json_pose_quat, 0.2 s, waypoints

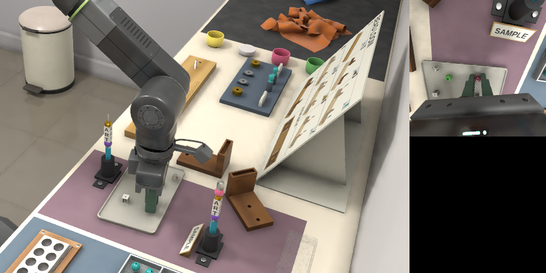R 636 -66 837, 0 0 -100, 16 -99 0, 14. Camera 849 -772 1571, -14 78 -61, 96 26 11
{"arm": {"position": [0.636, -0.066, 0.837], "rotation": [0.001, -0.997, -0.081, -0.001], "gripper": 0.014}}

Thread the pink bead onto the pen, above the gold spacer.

{"arm": {"position": [0.636, -0.066, 0.846], "gripper": 0.009}}
